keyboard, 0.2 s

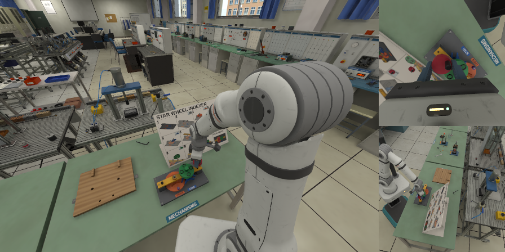R 44 582 392, 1 100 1, -24 1 -97, 49. Base. Camera 715, 0 65 76, 100 0 0

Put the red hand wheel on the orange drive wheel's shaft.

> a41 r14 s19 q5 x10
